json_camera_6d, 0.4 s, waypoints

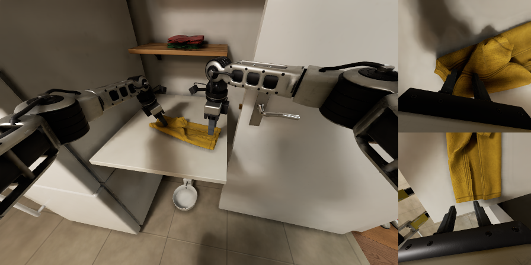R 51 -18 508, -2 76 64, 29 -61 74, 41. L -180 -55 662, 25 61 75, 59 52 -62, 35. Base. Camera 1267, 0 -76 -65
{"right": {"position": [0.051, -0.018, 0.508], "rotation": [-0.957, -0.204, 0.206, 0.289, -0.611, 0.737], "gripper": 0.041}, "left": {"position": [-0.180, -0.055, 0.662], "rotation": [0.767, -0.600, 0.227, 0.590, 0.520, -0.618], "gripper": 0.035}, "base": [0.000, 0.000, 0.000]}

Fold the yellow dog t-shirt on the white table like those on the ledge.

{"right": {"position": [0.051, -0.017, 0.508], "rotation": [-0.957, -0.204, 0.205, 0.288, -0.602, 0.745], "gripper": 0.041}, "left": {"position": [-0.180, -0.055, 0.662], "rotation": [0.767, -0.600, 0.227, 0.590, 0.521, -0.617], "gripper": 0.020}, "base": [0.000, 0.000, 0.000]}
